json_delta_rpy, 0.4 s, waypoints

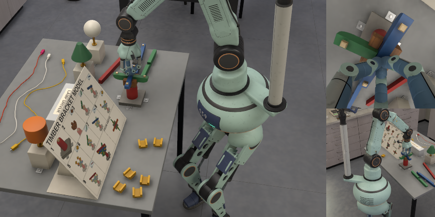R 273 -250 149, 1 -1 -100, 69 -73 1, 0, tips 0 -5 147, 6 4 146, -5 4 147. Base. Camera 955 968 1225, -42 -60 -68, -82 58 -1

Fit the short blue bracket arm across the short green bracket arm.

{"arm": {"position": {"x": 0.2, "y": 3.0, "z": 7.5}, "rotation": {"roll": 0.1, "pitch": 0.1, "yaw": 0.2}, "grip": 0.27, "thumb": {"thumb_x": 0.0, "thumb_y": 26.7, "thumb_z": -19.0}, "index": {"index_x": -30.4, "index_y": -17.8, "index_z": -27.9}, "middle": {"middle_x": 32.2, "middle_y": -19.9, "middle_z": -30.3}}, "base": {"forward": 0.0, "left": 0.1, "turn_left": 0.0}}
